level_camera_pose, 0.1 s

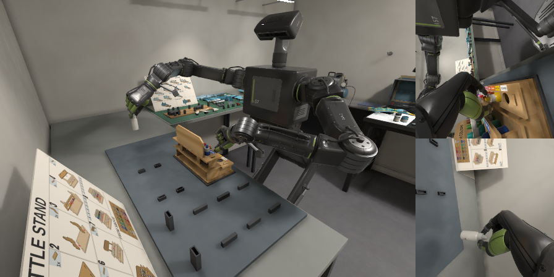R -327 266 827, -54 82 20, -36 -1 -93, 5, tips 15 33 124, 16 62 125, 7 45 63, -10 42 56, -22 42 51. L 29 383 719, -68 70 24, -32 2 -95, 14, tips 16 -26 124, 16 -66 126, 6 -44 64, -10 -43 57, -22 -41 51. Base. Camera 1283, -1 42 91, 100 1 0
R418566457446582520464499407005t500500500i500500500m500500500r500500500l500500500 L507596430432570524468502405014t500500500i500500500m500500500r500500500l500500500 B500500500

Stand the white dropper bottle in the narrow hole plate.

R430561453446582520465500406000t501511497i501489497 L508587428432570522471502404028t499514500i499485499m500501507r500502507l501502505
